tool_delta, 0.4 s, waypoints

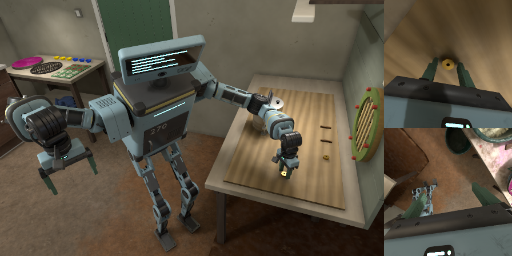R -391 545 528, 0 100 0, -79 0 -61, 110. L 393 939 887, 0 100 1, -29 -1 96, 46. Base. Camera 973, -4 58 81, 100 7 0

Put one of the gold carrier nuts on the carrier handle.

R500500500 L500500505500500500500 B500500500
